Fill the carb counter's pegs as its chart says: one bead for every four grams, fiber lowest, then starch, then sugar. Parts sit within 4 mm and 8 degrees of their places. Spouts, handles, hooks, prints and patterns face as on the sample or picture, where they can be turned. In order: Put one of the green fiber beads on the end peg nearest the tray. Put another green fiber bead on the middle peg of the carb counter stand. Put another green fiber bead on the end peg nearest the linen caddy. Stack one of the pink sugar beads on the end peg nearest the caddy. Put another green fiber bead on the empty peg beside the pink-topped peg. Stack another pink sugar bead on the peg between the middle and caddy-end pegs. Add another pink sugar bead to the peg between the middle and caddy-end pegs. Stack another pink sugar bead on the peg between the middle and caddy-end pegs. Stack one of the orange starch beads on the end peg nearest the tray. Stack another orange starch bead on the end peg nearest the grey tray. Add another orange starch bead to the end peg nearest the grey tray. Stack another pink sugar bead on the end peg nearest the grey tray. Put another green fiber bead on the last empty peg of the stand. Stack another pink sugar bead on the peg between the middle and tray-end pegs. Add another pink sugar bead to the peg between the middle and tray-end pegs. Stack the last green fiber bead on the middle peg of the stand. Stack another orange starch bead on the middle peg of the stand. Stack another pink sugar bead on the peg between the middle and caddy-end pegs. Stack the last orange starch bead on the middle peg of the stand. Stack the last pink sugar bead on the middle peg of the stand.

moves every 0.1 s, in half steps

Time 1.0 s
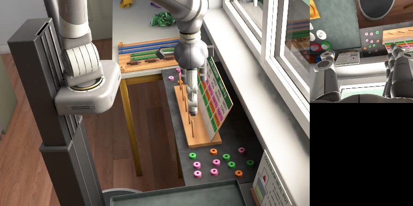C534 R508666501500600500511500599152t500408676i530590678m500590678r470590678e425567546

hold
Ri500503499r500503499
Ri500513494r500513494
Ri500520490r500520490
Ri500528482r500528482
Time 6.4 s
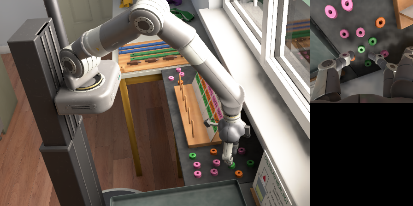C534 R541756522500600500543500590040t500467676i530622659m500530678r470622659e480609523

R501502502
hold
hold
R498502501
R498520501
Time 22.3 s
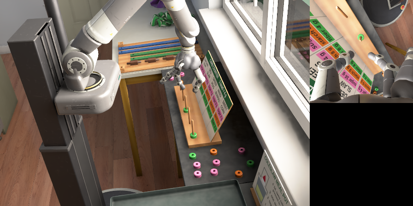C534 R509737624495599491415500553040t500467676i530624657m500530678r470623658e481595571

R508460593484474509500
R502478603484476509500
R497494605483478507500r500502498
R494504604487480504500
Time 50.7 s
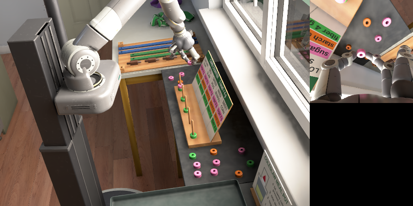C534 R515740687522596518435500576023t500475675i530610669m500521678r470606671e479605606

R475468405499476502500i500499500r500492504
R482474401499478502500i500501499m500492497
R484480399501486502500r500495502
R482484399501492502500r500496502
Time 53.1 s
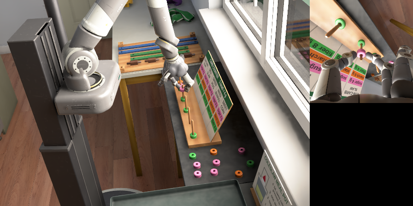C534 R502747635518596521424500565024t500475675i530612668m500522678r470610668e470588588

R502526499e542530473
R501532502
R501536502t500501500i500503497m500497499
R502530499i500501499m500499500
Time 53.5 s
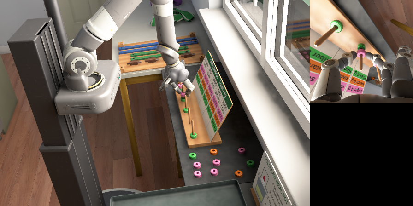C534 R502754635518596521424500565024t500475676i530611668m500522678r470610668e480596583

R500520500t500499500i500501500m500501500
Rt500498500m500502500
R500502500t500496500m500504500
Rt500495500m500506500r500501499
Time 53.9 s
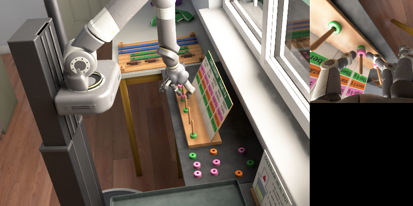C534 R502756635518596521424500565029t500472676i530611668m500525678r470610668e483599582

Rt500495500i500507495m500507500r500508495
Rt500496500i500510492m500505500r500511492
Ri500510492r500511492
R500498500i500506495r500507494
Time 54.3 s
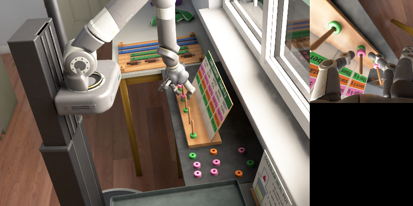C534 R502756635518596521424500565039t500468676i530619662m500531678r470621660e483599582

R503486503r500505496
R505476505i500505496
R509474508r500502498
R512476511
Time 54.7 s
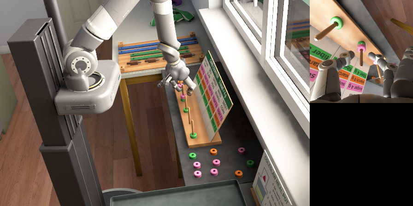C534 R504751637518596521424500565040t500468676i530623659m500531678r470624658e478594585

R514476513i500502498
R515476517r500503497e470480525
R511476516e499492482
R512476511i500503497e515500458
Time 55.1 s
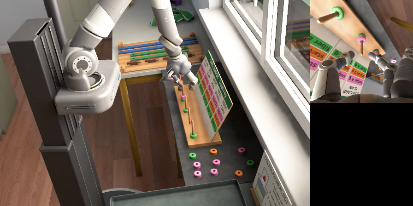C534 R506746640518596521424500565040t500468676i530622659m500531678r470622659e473590588

R521466523e517502451
R531450550e519508451
R530450575e520514474
R519470590
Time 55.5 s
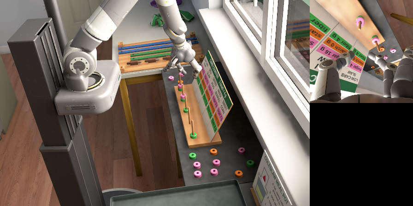C534 R512736652518596521424500565040t500468676i530622659m500531678r470622659e477592580

R504496603497496503500
R491514607493490506500
R484526606488486508500
R483534602484482511500
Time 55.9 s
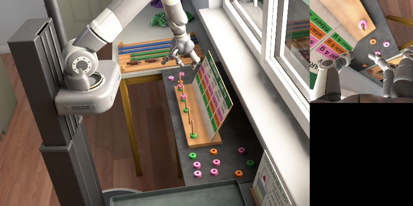C534 R510740675511598515419500558040t500468676i530622659m500531678r470622659e484603592

R481542601482478511500
R482548599482478511500
R480552591484482509500
R482554582487486506500
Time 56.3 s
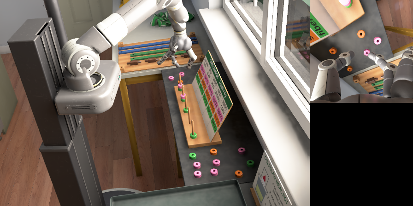C534 R505751696501600502411500546040t500468676i530622659m500531678r470622659e487624612

R485548563492490502500
R491536536
R500520515
R501508504502500499500
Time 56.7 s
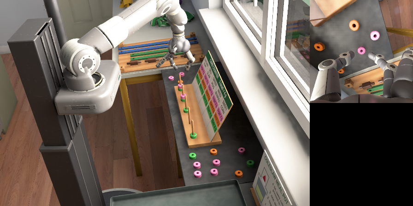C534 R504758703500600499410500543040t500468676i530622659m500531678r470622659e484635623

R501502502
hold
hold
hold
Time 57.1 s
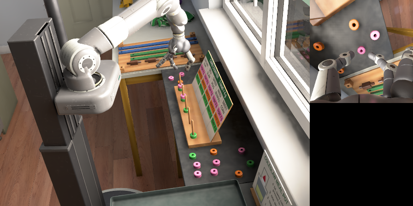C534 R504758703500600500410500543040t500468676i530622659m500531678r470622659e484635623

hold
R498512501
R498526501
R500530500
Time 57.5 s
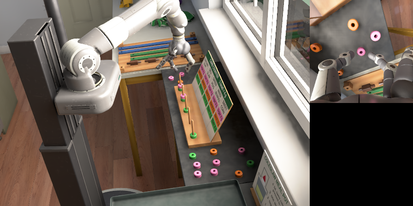C534 R504762703500600500410500543040t500468676i530622659m500531678r470622659e484637623

R500526500t500504500i500502498m500495500r500502498
R500518500t500510500m500494500
R499512498t500506500
Rt500505500i500503497m500494500r500503497
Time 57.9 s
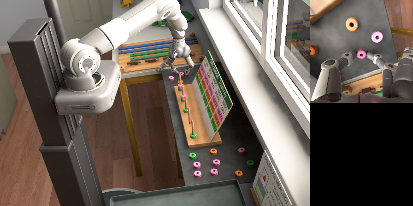C534 R504766703500600500410500543028t500474676i530621660m500525678r470621660e485640624

Rt500504500m500494500
R502500499t500503499i500503497m500495498r500503498
Rt500506498i500499501m500491497r500499501
Ri500494504r500494505
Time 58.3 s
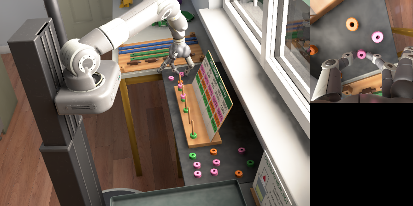C534 R504766703500600500410500543024t500476676i530620662m500523678r470622660e485640624

Rt500506498i500492506m500491497r500492506
R499498498i500492506r500491507
R499488498i500492505r500492506
R500474494i500492505r500492505
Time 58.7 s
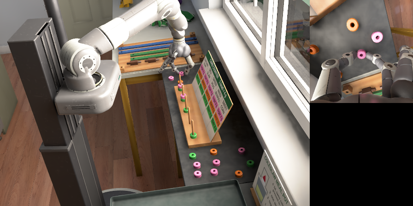C534 R504764703500600500410500543023t500476675i530610669m500522678r470612668e485639624

R501452475i500492505e510460470
R504436455500502500500i500492505r500497502
R505430438500506500500i500492504r500495503
R506430427498508501500i500495503r500494503
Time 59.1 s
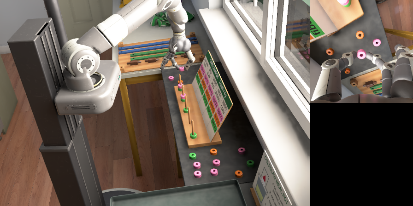C534 R505750692501600500411501545023t500476675i530600674m500522678r470605672e487627615

R507434423499512502500i500497501r500496502
R508438417499514502500i500497501r500497501
R506446411498514501500i500498501r500496502
R505452409498512501500i500497501
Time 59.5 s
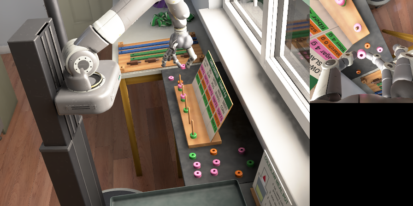C534 R506738674501600500416501554023t500476675i530597675m500522678r470600674e486610600

R502460406499512502500i500497501r500495502
R499470402501512502500
R492484400500514500500e486456429
R489496401498512501500e486464437
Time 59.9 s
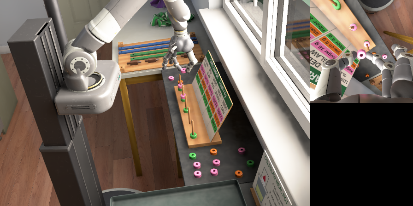C534 R505732652501600501421500561023t500476675i530594676m500522678r470595676e482598584

R486506406499510502500
R485510417499508502500
R487510441
R493506467
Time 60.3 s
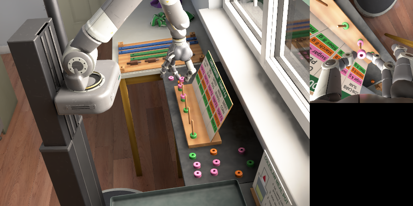C534 R503734637500600500424500565023t500476675i530594676m500522678r470595676e479593574

R498504484
R500502494
hold
hold
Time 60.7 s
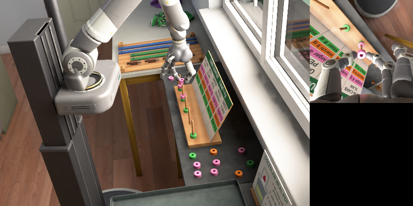C534 R502734635500600500424500565023t500476675i530594676m500522678r470595676e479593573

hold
R500508500
R499518498
R499522498
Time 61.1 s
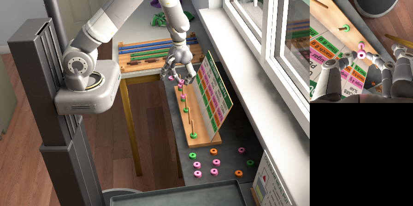C534 R502737635500600500424500565023t500476675i530594676m500522678r470595676e480594574

R500524500
R500530500
R500538500
R500546500
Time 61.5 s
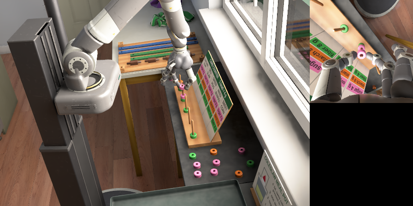C534 R502745635499600500424500565023t500476675i530594676m500522678r470595676e483598576

R500546500t500504499m500494498r500499500
R499538498t500501500m500498500r500499500
R499526498t500499500m500501500r500501500
R500514500t500498500m500502500r500501500
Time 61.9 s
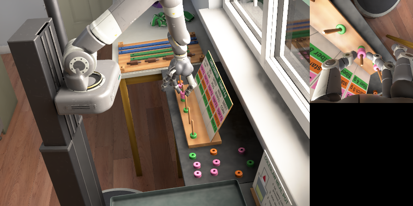C534 R503752635499600500424500565025t500475676i530594676m500524678r470595676e487603580

Rt500496500m500503500
Rt500495500m500504500
Rt500494500i500514493m500506500r500514492
Rt500495500i500520489r500519489
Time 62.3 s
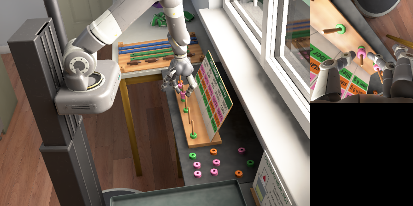C534 R503752635500600500424500565035t500470676i530600674m500528678r470601673e487603580

Ri500522487r500523485
R500498500i500516489r500517488
R501486502i500512491r500511492
R502472508i500508493r500506495
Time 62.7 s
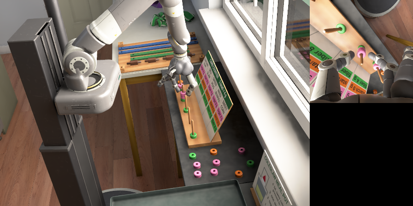C534 R503750636500600500424500565039t500468676i530621660m500531678r470623659e486602580

R507452523
R510434541r500501499
R510428557i500505496
R508434571i500505496r500501499
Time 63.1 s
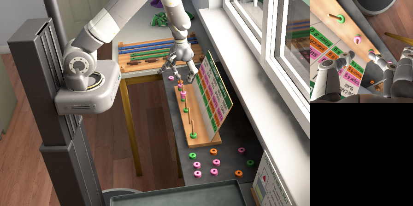C534 R505736646500600500424500565040t500468676i530621660m500531678r470624657e482597579

R496458582
R483482592
R470508594e505530563
R464526593e507540569
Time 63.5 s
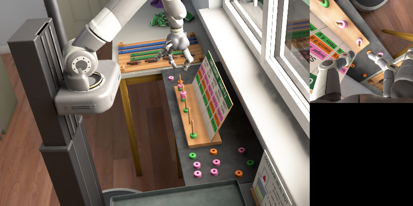C534 R500734666499600499424500565040t500468676i530625657m500531678r470624657e482600590

R465538589e506544573
R466546586e502548574
R469554582e502554572
R473562574e501560568
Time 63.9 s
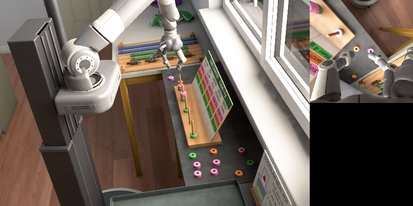C534 R493745684499600499424500565040t500468676i530625657m500531678r470624657e483612607

R477564565e499560563
R480564555e497558555
R487548535e498542536
R494530516
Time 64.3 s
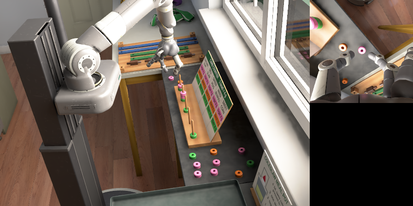C534 R489757695499600499424500565040t500468676i530625657m500531678r470624657e482624619

R499514504
R501506502
hold
hold
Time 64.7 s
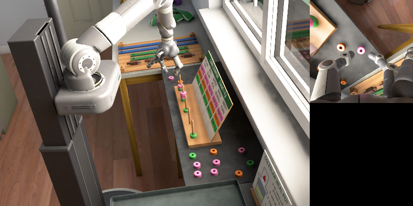C534 R489758695500600500424500565040t500468676i530625657m500531678r470624657e482626620

hold
hold
hold
R499512498
R499524498
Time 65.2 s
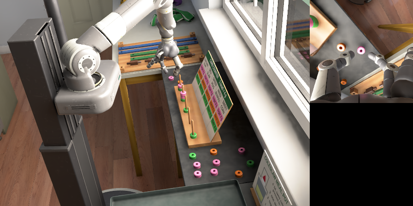C534 R489759695500600500424500565040t500468676i530625657m500531678r470624657e483626620

R500530500
R501526502t500504500m500496500
R498520501t500507500m500493500
R500510500t500503500i500498501m500495499r500498502
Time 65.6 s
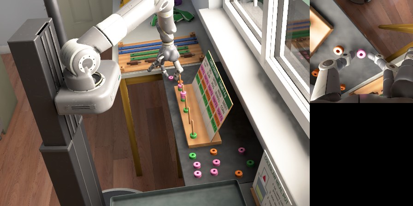C534 R489765695499600500424500565034t500470676i530625657m500528678r470624657e483630622

R500504500t500502500i500499500m500497500r500501500
Rt500505500i500500499m500495500
Ri500502499
R499500498
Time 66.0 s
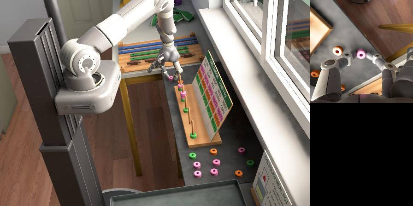C534 R489766695500600500424500565025t500475676i530624657m500523678r470624658e483630622

Rt500501500i500500501m500497499
Rt500503498i500496504m500493497r500498502
R499498498t500504498i500491508m500491496r500493506
R498488494t500506498i500491507m500490497r500490508
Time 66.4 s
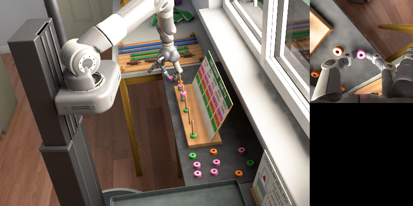C534 R489765695500600500424500565023t500475675i530622659m500522677r470621660e483630622

R499472488i500490508m500492498r500490508
R493454467i500492506r500492506
R486440444i500496503r500494504
R485434425
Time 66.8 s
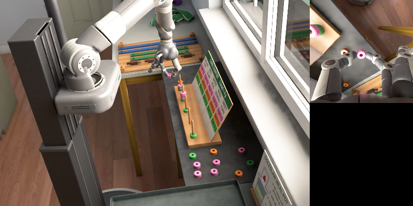C534 R488756688500600500424500565023t500476675i530609669m500522678r470611668e483620616

R485436417i500499501m500491497r500497502
R489442412r500495503
R497448407e491436426
R513456405e494446421
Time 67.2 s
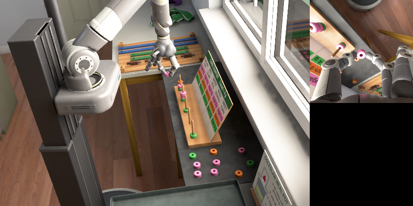C534 R485743669500600500424500565023t500476675i530608670m500522678r470605672e480603600

R527464403r500497501e494456421
R540472406e497466422
R549478409r500497501e500474425
R553482414r500495502e500480434
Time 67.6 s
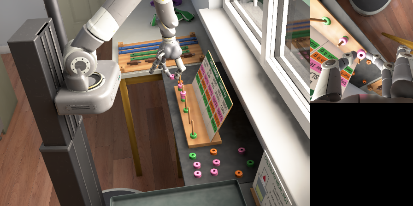C534 R493737649500600500424500565023t500476675i530608670m500522678r470602673e479595583

R551484423r500494503e498486440
R537490448e499494459
R522496469r500496502e500498479
R511500487e500498494
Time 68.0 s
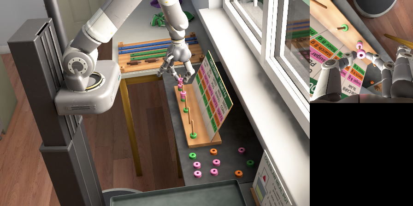C534 R502734636499600500424499565023t500476675i530608670m500522678r470596676e479593573

R505500495e499500498
hold
hold
hold
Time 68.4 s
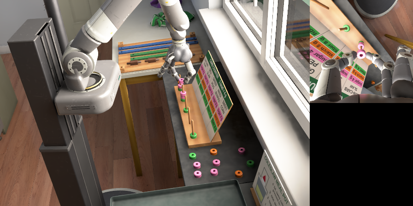C534 R502734635499600500424500565023t500476675i530608670m500522678r470595676e479593573

R500508500
R502518499
R502522499
R502524499
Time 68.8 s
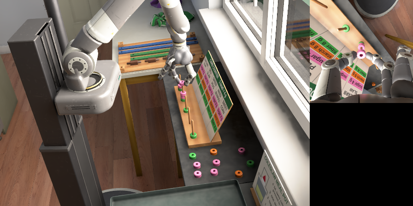C534 R503738635499600500424500565023t500476675i530608670m500522678r470595676e480594574

R500528500
R500530500
R500532500499500498500
R500530500t500504499m500493498
